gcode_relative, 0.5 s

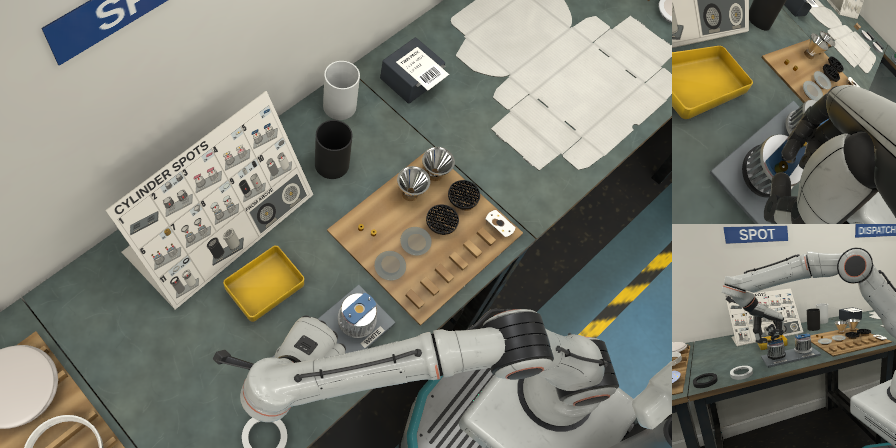R 503 355 86, 0 0 -100, 18 -98 0, 8, tips 24 46 154, 25 88 156, 9 62 104, -14 57 90, -31 56 81. Base. Camera 214 678 1566, 26 -36 -89, -76 -65 4

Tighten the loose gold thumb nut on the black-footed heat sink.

G91 G1 X1.2 Y-2.1 Z4.0 A0.1 B0.5 C12.3 S7.3
M100 (middle) 0.0 -0.2 0.9
M100 (ring) 0.0 -0.1 2.8
M100 (little) 0.0 -0.1 3.0
